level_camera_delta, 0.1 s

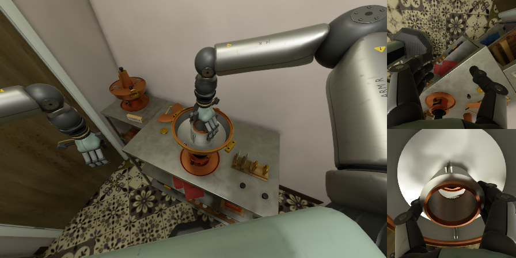R 39 454 401, -1 100 1, 76 1 -66, 101, tips 0 -59 146, 23 56 147, 0 60 147, -23 55 147. L -411 519 302, 0 100 0, -32 0 95, 74, tips 0 47 145, 23 -44 146, 0 -45 147, -23 -45 147. Base. Head -10 48. Camera 729, 0 75 66, 100 0 0

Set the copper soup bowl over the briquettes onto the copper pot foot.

R500495500500500500485t500542497i500476499m500471500r500476499 L500500499500500500501t500500500i500500500m500500500r500500500 B500500500
